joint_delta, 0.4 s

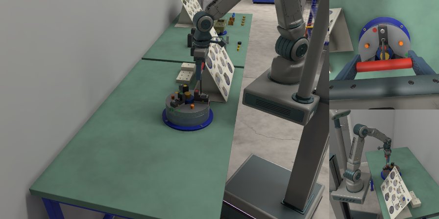R joints -67 17 -13 112 4 51 -153, 310 366 1087, 1 0 -100, -41 91 0, 95. Torso joints 595. Base. Camera -357 1366 1679, 56 -62 -55, -76 -65 -4

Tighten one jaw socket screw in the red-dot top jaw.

R517505519510497479428490 B500500500
